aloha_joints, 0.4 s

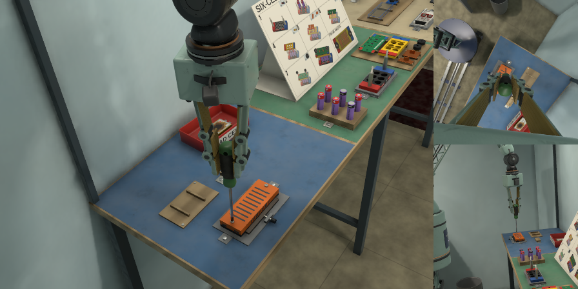R joints -11 32 128 -2 21 -98, 608 107 195, 0 -1 -100, 93 37 0, 30. Torso joints 220. Base. Camera 186 601 771, 52 -58 -63, -78 -61 -8
[-0.192, 0.554, 2.226, -0.039, 0.364, -1.719, 0.17, 0.220, 0.000, 0.000, 0.000]

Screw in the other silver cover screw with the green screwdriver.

[-0.194, 0.558, 2.224, -0.035, 0.370, -1.060, 0.00, 0.220, 0.000, 0.000, 0.000]
